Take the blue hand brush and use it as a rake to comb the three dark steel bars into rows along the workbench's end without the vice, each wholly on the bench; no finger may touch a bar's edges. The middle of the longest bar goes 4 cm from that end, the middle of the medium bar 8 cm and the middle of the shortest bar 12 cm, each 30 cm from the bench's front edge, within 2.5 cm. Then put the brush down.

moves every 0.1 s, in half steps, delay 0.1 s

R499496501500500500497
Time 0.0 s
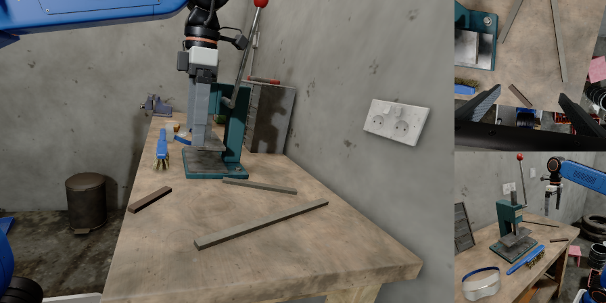C518 R485536376500600500524500403128

R492500512500506500500
R483504529500514500490
R474510551500526500500
R466514569500536500484
R462516579501540499500
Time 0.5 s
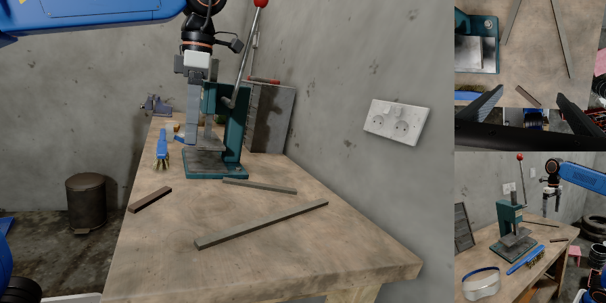C518 R482538383500600500510500401112

R459516582501542499493
R457518583503544500500
R459518585503544500494
R459518585503544500500
R459518585501544501493
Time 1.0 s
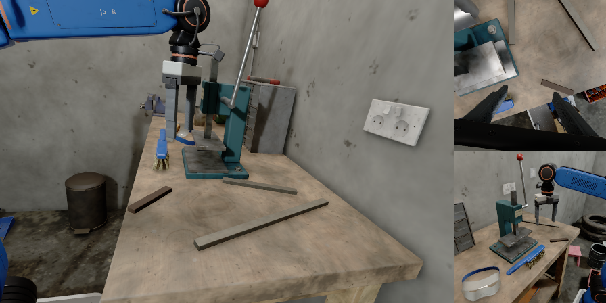C518 R472543405501600499472499404099

R459518585501544501500
R459518585503542500494
R459518585503542500500
R460518583503544500493
R461518585503544500500
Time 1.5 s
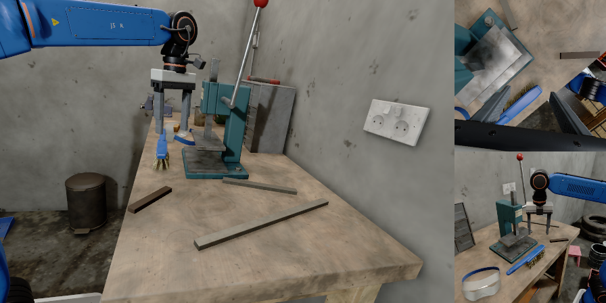C518 R462549427500600499437499422079

R459518585503544500494
R459518585504544502500
R460518583504544502494
R462518582501542501500
R462518582501540501497
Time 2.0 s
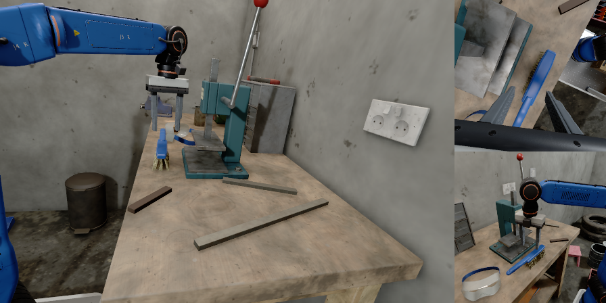C518 R452554448500600500412500453067

R466514569501536501500
R474510551503528500500
R485504531503516500500
hold
hold
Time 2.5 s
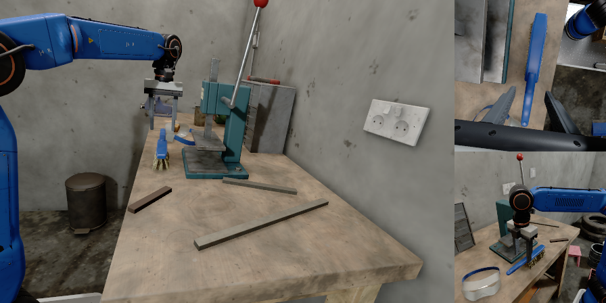C518 R446558462500600500403500476064

hold
R497498500500500500500
R497502500
R497518497
R499536496
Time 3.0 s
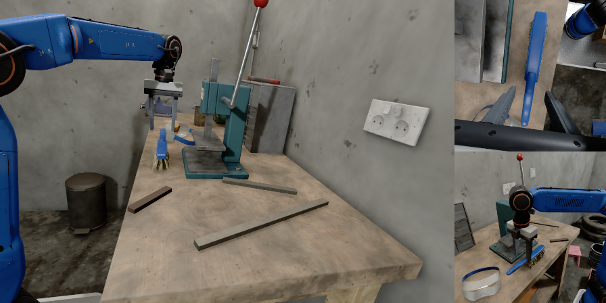C518 R445559462500600500403500476064

R497546497
R499548499
R499544499
R499536499
R497518500
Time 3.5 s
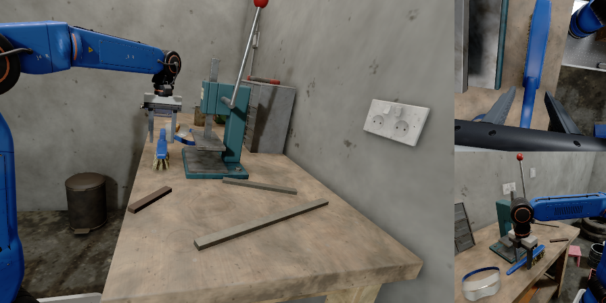C518 R445571462500600500403500476064

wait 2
R499496499500500500460
R499496499500500500460
R499496499500500500460
hold
R497498500500500500466
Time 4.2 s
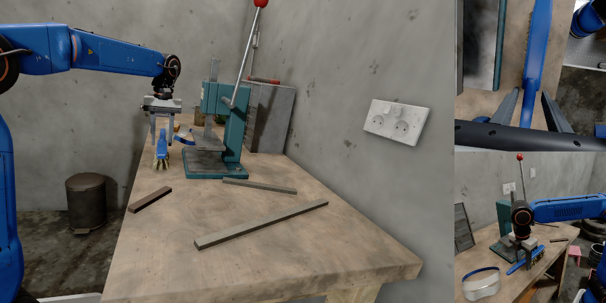C518 R445573462500600500403500476034

hold
hold
R499496499
R499492499
R500478497
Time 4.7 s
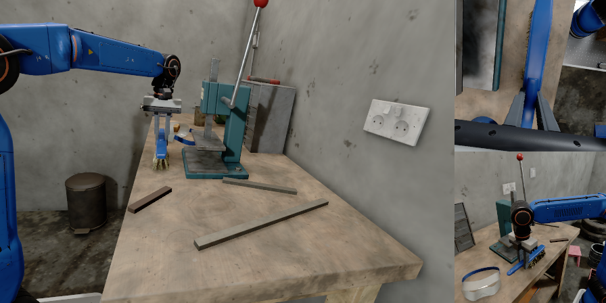C518 R445573462500600500403500476022

R500464494
R502460487
R502464485
R500476489
hold
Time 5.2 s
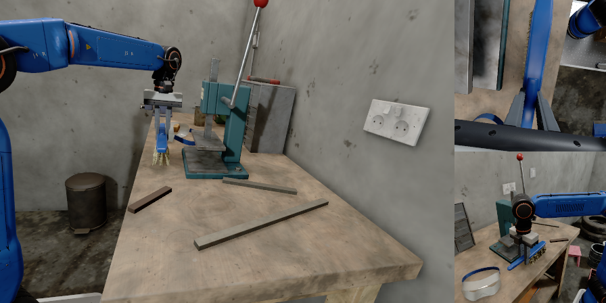C518 R446566460500600500403500476022

hold
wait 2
R497494500
R496492498
hold
hold
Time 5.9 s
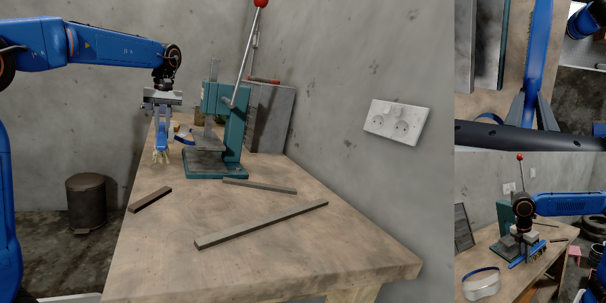C518 R446565459500600500403500476022

hold
R505494476
R512492448
R519490420499500499500
R525490403
R528490392497498500500
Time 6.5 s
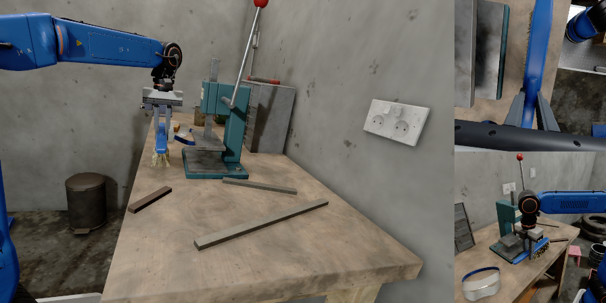C518 R448564450500600501403500476022

R530490388
R531490389496496498500
R534488389497494497500
R539490393497488497500
R544490394496482498500
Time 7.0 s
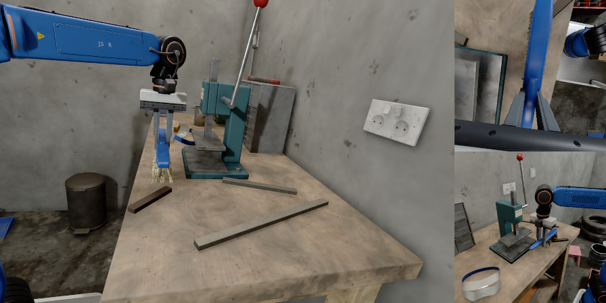C518 R456563422499600501404500473022

R553492399496476498500
R559492402496470498500
R567494408494460497500
R575494414494452497500
R584494423496444498500
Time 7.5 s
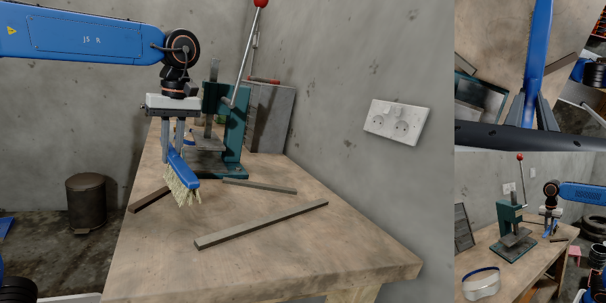C518 R470562396499600501414500450022

R590496430496436498500
R596498436496430498500
R597498440496426498500
R598498441497426497500
R600496443497428497500
